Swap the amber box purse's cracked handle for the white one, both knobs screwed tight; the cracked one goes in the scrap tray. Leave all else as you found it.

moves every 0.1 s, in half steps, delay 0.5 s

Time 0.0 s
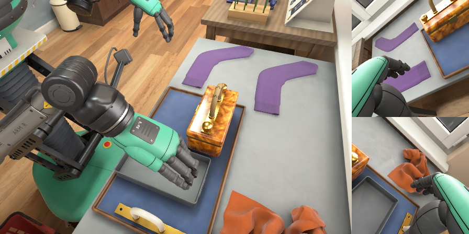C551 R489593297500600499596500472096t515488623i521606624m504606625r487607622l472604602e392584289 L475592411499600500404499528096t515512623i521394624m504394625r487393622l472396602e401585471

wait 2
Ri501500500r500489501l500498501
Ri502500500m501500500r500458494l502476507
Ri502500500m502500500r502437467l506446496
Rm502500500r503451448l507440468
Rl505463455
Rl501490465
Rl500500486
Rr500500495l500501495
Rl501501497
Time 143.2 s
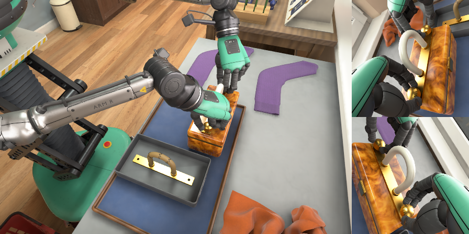C551 R515606329500600500596500528018t512530624i523562625m506564625r490540560l479539554e417553284 L530607364500600500477500597017t518469624i523438625m506437625r490458557l478459551e457559433

R498500502500598500500e519502531
R500500502500612500500
R500498500500588500500t507512497i499495499r500501499l500501499
R500498500498546500500
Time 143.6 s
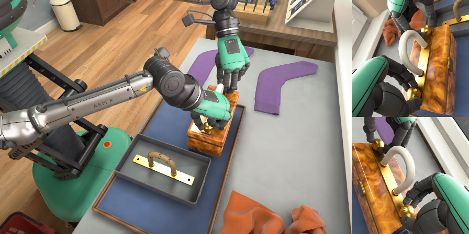C551 R515606329500600500596500527018t514530624i523562625m506564625r490541557l479540552e417553284 L530607364500600500477500597017t518469624i523438625m506437625r490458557l478459551e457559433

Lt497488497m500508497r500499499l500499500
R499500496498502500500
Lt497490497i500503499m500507497
Lt497488496i500504499m500508497
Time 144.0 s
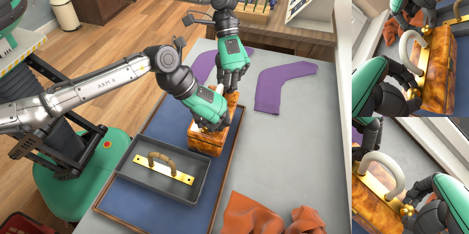C551 R515606329500600501593500462017t511531624i524562625m506565625r490541557l478541551e421554292 L530607364500600500477500597017t518469624i523438625m506437625r490458557l478459551e457559433

R500500498500506500500 L500500500500506500500
R499500496500522500500 L498500500500522500500
R497500496500532500500 L498500500500532500500
R498500498500524500500 L498500500500524500500
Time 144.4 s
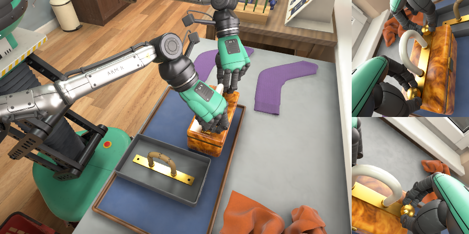C551 R516606329500600500588500453017t515531624i524561625m506565625r490542556l478542551e422554294 L530607364500600500477500597017t518469624i523438625m506436625r490457556l478458551e457559433

R500500498 L498500498502512500500
Rt501513497m500490497r500501500
hold
Rt499511497m500492497 Lt497491497i500505498
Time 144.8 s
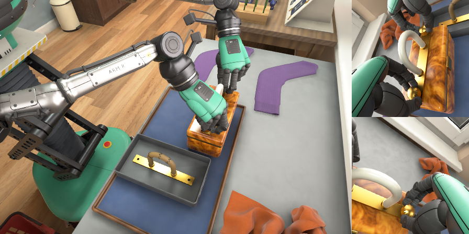C551 R515606329500600501581500441016t516531624i523559625m506565625r490542556l478542551e423554296 L530607364499600499491501600017t518468624i523436625m507436625r490457556l478458551e458557430

Rt500505499i500499500m500496499 L498502500502500498500t498496499i500502499m500503499
R500500498498496500500t500500499i500501500m499500500r500499500 L498502500502498498500t500501500i500499500m500499500
R500498498t500499500m500501500 L498500500502498498500i500499500
R498496498t500499500i500502500m500502500 L498496500t500502500i500499500m500499500
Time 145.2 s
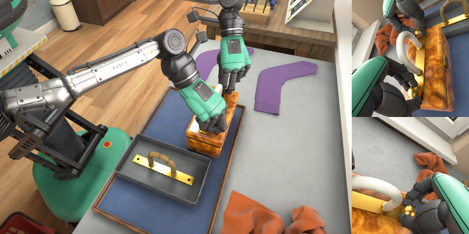C551 R515606329500600500580500440015t517532624i523558624m506564625r490543556l478542551e423554297 L530607364499600499493501600017t518468624i524436625m507436625r490457556l478458551e458556428

R498476500t500498500i500502500m500503500 L498474500t500503500i500498500m500499500
R500448500t500501500i500500499m500500499e506474489 L500442500t500501500i500499500m500500499
R497416496502496500500t499495499i500507500m500505499r500500501l500499501 L501410504500492498500t499506500i500495499m500494499r500501502l500501501
R492400491502488500500t498489500i500514501m500511500r500498503 L502398514500482500500t498512501i500489500m500489500r500502504l501502503e508472535
R487412480500478500500t498484500i500519501m500516501r500499506l501498505 L506412523500472500500t498517500i500485500m500484500r500503505l501502506e503476544
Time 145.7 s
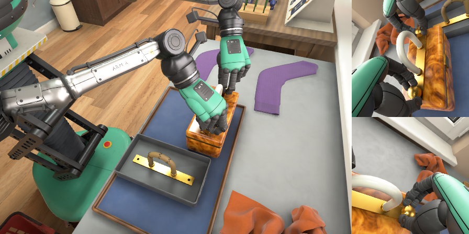C551 R515605329500600499581500441019t518529625i523560625m506566625r490542556l478542551e423554297 L530607365500600499491501600020t518469624i524434626m507434626r490457556l478458551e458556429

R481436473500468500500t498485500i500516500m500514500l501499504 L507438529500464500500t498514500i500488500m500488500r500501506l500501504
R478460465500462502500i500510500m500507500r500500503l501499506 L507464533500460502500l500500502
R478464463500462500500r500500502 L510468535500458502500t499504500r500499503l500500502
R478466463500462500500r500500502l500499503 L510468535500458500500r500500502
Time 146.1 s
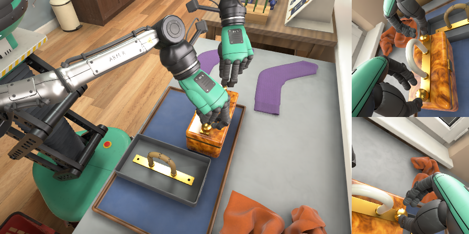C551 R515592328500600500583500444030t517524624i523568625m506572625r490541557l478541551e424548293 L530593366500600500486500599033t517476624i524428625m507428625r490458558l478459552e459553434

R478466465500462500500r500500502 L508468535500458500500r500500502
R479470469500466502500r500500502l500500501 L507470533500462500500l501500501
R481472473500470500500r500500502 L509472529500466500500
R486478476500474500500 L508478525500472500500
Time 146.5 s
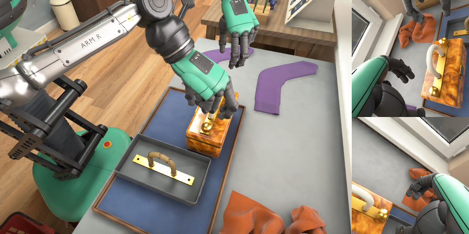C551 R511582323500600500592500462059t515510624i523583625m506585625r490541562l479539557e418545282 L531583371500600500464500593058t516489624i524416625m507416625r490459563l478460557e458551442

R489482482502478500500 L505482519500476500500l500501501
R492488487502486502500 L502488512500484500500r500501500
L501494506
R500498498500500500500
